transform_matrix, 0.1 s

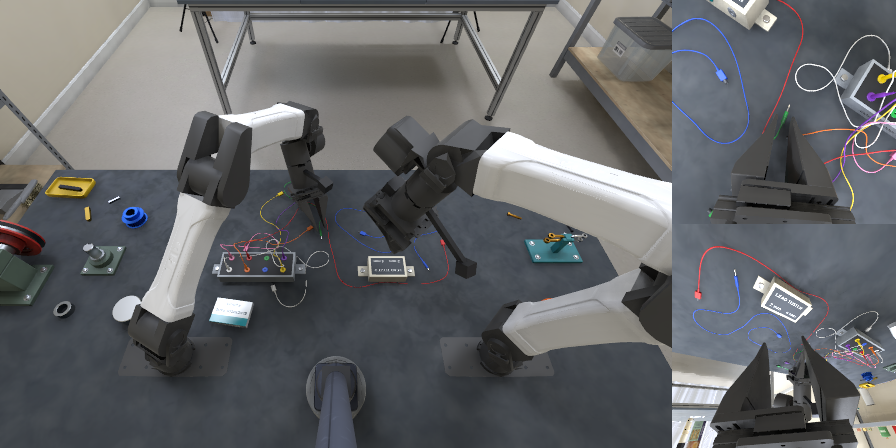R 235 -126 124, 23 23 -94, -70 71 0, 45. L 345 38 27, -48 -23 -85, -39 92 -3, 18. Head 0 54. Camera -87 0 635, 58 0 -81, 0 -100 0
right matrix: -0.672 -0.703 0.233 0.235 -0.663 0.711 0.234 -0.126 -0.330 0.002 -0.944 0.124; gripper: 0.045
left matrix: -0.783 -0.392 -0.482 0.345 -0.319 0.920 -0.229 0.038 0.533 -0.025 -0.846 0.027; gripper: 0.018
head: 0.001 0.951

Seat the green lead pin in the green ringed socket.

right matrix: -0.671 -0.704 0.231 0.235 -0.664 0.710 0.233 -0.126 -0.328 0.003 -0.945 0.124; gripper: 0.044
left matrix: -0.778 -0.394 -0.489 0.343 -0.324 0.919 -0.224 0.038 0.538 -0.016 -0.843 0.018
head: 0.002 0.951
